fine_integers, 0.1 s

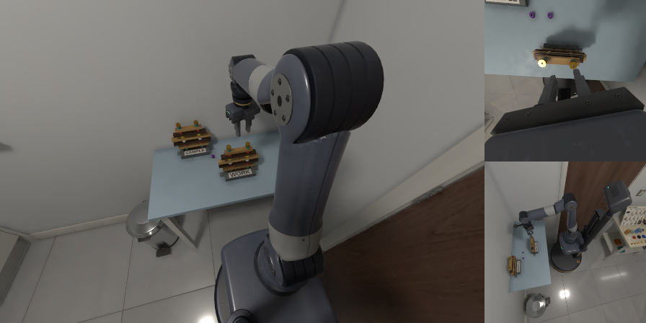R 489 11 266, 0 0 -100, 33 -94 0, 34. Base. Head -14 53. Camera 13 135 719, 59 -15 -79, -25 -97 0
48886,1105,26641,-30953,-5231,14,3383,0,0,0,-2486,9179

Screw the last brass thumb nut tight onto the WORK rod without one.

48828,-3782,27800,-30986,-5258,26,3383,7,1,3,-2480,9178
